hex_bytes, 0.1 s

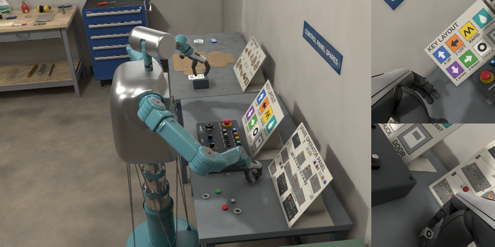R 255 1284 1527, 0 100 0, 91 -1 41, 13, tips 15 27 124, 15 68 125, 7 43 74. L 29 987 2132, 0 100 0, -100 0 -8, 38, tips 15 -20 124, 24 -73 126, 6 -74 125. Base. Camera 1304, -3 53 85, 100 6 0

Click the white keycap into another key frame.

800800800800800800E8F7FF8218008017DA801800800800800800800800800800994800800800800800800800800800800800800
